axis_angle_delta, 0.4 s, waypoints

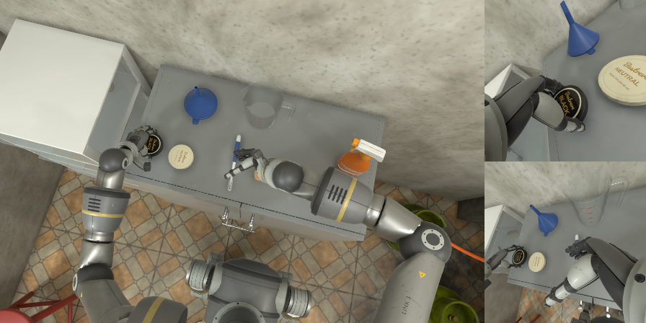R 525 146 169, -33 80 -51, 80 -4 -59, 81, tips 13 -10 103, 18 89 104, 3 90 105, -11 90 102, -24 88 86. L 545 432 21, 1 -10 -99, -100 -9 0, 75, tips 18 -4 106, 18 -94 102, 3 -90 105, -11 -85 103, -23 -93 82. Camera 331 70 1064, 23 6 -97, 25 -97 0

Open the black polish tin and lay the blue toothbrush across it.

right position: 0.3 0.2 0.1; rotation: 0.78 0.54 -0.32 3.1
left position: 0.0 0.0 0.8; rotation: -0.49 0.87 0.00 0.1; gripper: 6.1; thumb: -0.2 -1.7 0.0; index: 0.0 0.4 0.2; middle: 0.1 1.3 0.1; ring: 0.2 1.1 0.1; little: -0.1 0.1 0.0
